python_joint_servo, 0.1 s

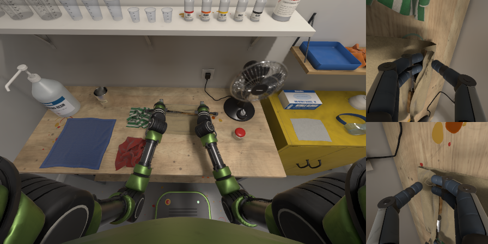R joints -18 -2 102 -50 -27 -130, 638 -114 960, 68 -3 -73, -73 3 -68, 15, tips 0 -17 145, 12 16 146, -12 15 146. L joints -14 0 101 -42 -24 -139, 652 132 965, 68 2 -73, 73 2 68, 15, tips 0 17 145, 12 -16 146, -12 -16 146. Torso joints 686. Base. Head 0 58. Camera 102 0 1677, 53 0 -85, 0 -100 0
right.servo_j([-0.315, -0.027, 1.777, -0.881, -0.465, -2.271])
right.gripper.move(0.015)
right.move_thumb(0.000, -0.017, 0.145)
right.move_index(0.012, 0.016, 0.146)
right.move_middle(-0.012, 0.015, 0.146)
left.servo_j([-0.251, -0.006, 1.769, -0.725, -0.420, -2.429])
left.gripper.move(0.015)
left.move_thumb(0.000, 0.017, 0.145)
left.move_index(0.012, -0.016, 0.146)
left.move_middle(-0.012, -0.016, 0.146)
torso.move(0.686)
base.move(0.000, 0.000, 0.000)
head.move(0.001, 1.013)

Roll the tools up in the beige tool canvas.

right.servo_j([-0.315, -0.027, 1.786, -0.852, -0.477, -2.300])
right.gripper.move(0.031)
right.move_thumb(0.000, -0.024, 0.146)
right.move_index(0.012, 0.024, 0.147)
right.move_middle(-0.012, 0.024, 0.146)
left.servo_j([-0.251, -0.005, 1.778, -0.701, -0.432, -2.453])
left.gripper.move(0.031)
left.move_thumb(0.000, 0.024, 0.146)
left.move_index(0.012, -0.023, 0.147)
left.move_middle(-0.012, -0.023, 0.147)
